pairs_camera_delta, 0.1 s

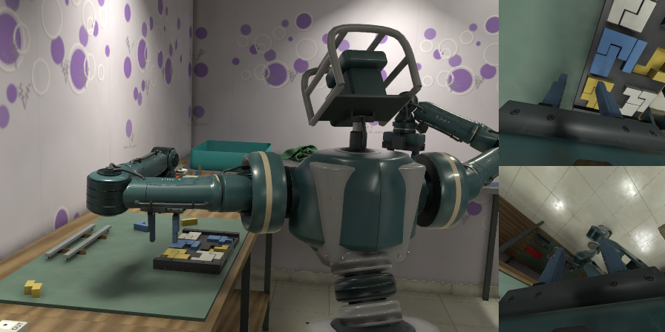R 440 24 1608, -3 99 16, 77 13 -63, 57. L -224 187 1450, -2 99 17, 99 4 -10, 49. Base. Camera 499, 3 -99 -17

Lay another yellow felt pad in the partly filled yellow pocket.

R: position x=+0 y=+0 z=+0 | L: position x=-40 y=+3 z=-42 rotation rx=+0.1 ry=-2.5 rz=-0.4 | base forward=+0 left=+0 turn_left=+0.0
